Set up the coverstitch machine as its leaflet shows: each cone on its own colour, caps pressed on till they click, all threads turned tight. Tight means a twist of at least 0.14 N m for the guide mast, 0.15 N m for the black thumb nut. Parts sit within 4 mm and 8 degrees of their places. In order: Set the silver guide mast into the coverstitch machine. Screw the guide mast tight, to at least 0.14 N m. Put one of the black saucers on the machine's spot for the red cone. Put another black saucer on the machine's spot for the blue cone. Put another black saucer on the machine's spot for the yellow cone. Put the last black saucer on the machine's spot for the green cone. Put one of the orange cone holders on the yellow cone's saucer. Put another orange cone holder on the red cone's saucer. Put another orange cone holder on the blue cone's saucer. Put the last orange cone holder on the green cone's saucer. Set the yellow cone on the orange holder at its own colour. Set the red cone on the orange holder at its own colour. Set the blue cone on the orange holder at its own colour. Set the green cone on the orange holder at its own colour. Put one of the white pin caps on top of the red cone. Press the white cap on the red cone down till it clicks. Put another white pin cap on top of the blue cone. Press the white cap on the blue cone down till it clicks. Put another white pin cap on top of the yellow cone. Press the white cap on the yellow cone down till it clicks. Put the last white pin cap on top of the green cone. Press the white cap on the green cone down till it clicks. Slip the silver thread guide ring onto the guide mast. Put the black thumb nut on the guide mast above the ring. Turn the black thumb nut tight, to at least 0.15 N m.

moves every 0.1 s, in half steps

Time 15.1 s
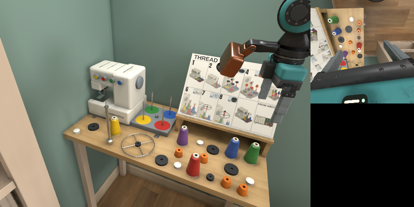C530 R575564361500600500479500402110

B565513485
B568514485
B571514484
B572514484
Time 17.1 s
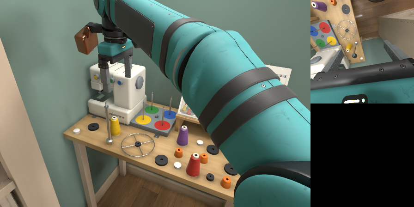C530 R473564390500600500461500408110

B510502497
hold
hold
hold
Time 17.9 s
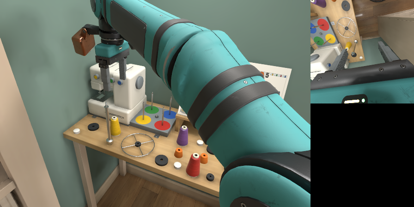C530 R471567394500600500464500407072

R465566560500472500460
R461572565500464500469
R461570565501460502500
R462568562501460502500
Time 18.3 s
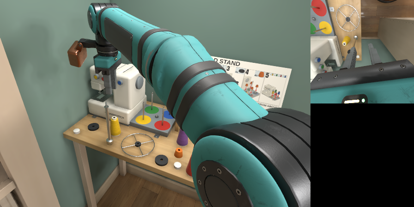C530 R464580405500600500484500401033

R463566561501460502500
R460570564500460500500
R460572567500462500500
R465564560500470500500
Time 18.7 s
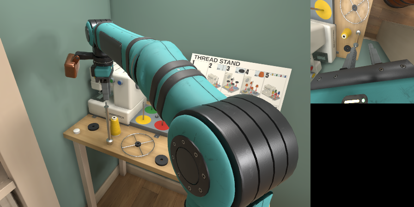C530 R457592417500600499508499400033

R472550548501480502500
R484528527501488502500
R492512512
hold
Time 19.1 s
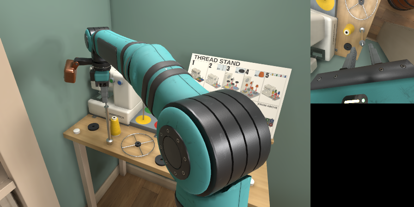C530 R454598422500600500515500401033

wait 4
R503494495
hold
hold
hold
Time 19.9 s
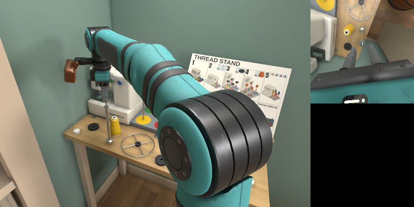C530 R454597422500600500515500401033

hold
R500520497
R500542497
R502556499
R502550499
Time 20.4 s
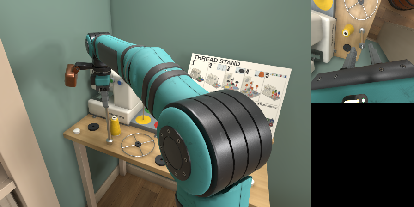C530 R454603422500600500515500401033

R503532497
hold
hold
R500496497
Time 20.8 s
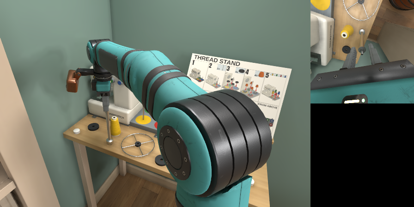C530 R454608422500600500515500401033

R500496497500500500467
hold
hold
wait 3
R502476499
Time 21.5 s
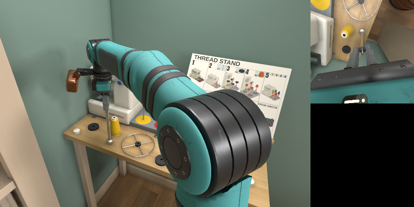C530 R454607422500600500515500401019

R507454499500498500500
R530428511500492500500
R559418523500484500500
R592428536500472500500
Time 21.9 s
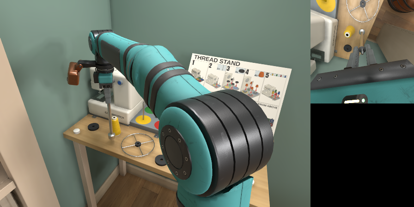C530 R458598423500600499519500402019

R612444546502464499500
R617460552502456499500
R611468555502454499500
R599472557500452500500
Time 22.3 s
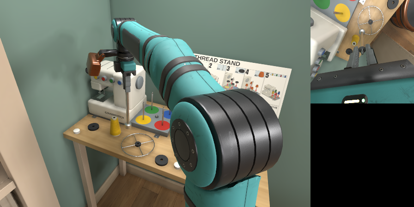C530 R477590432500600500542500409019

R589474557500452500500
R582474564500452500500
R577474574502452499500
R576472588502452499500
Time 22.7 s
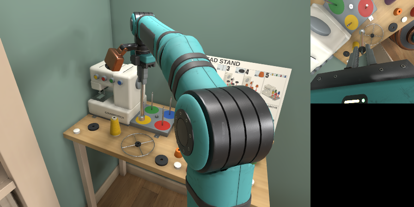C530 R491586443499600500566500425019

R578472596502452499500
R575490602502456499500
R571514597500462500500
R553544573500474500500
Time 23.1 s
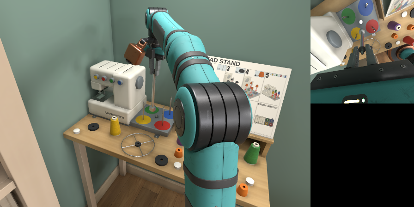C530 R504584461500600500584500445019

R534558545500486500500
R514546517502494499500
R505522503
hold
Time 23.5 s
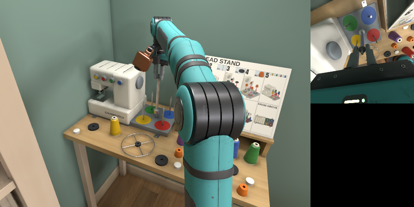C530 R508593467500600500587500451019

hold
R503500497
R505502496
R505508496
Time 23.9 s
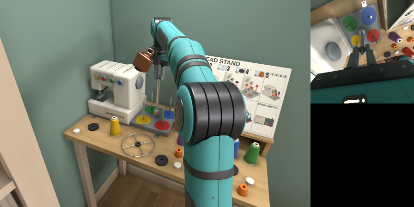C530 R509594467500600500587500451019

R502510496
R500514497
R500514497
R502514499
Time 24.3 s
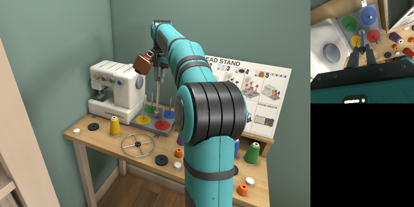C530 R509597467500600500587500451019

R503512497
hold
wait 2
R500498497
R500500497500508500500
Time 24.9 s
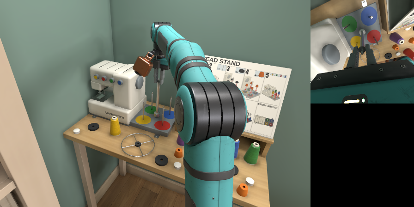C530 R509598467500600500587500451019

R500500497500542500500
R502500499500582500500
R502500499500612500500
R502500499500626500500
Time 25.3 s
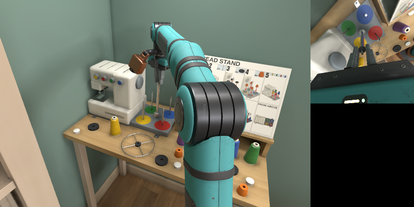C530 R509598467500600500563500422019

R500500497500628500500
R500500497500628500500
R500500497500628500500
R503500497500628500500
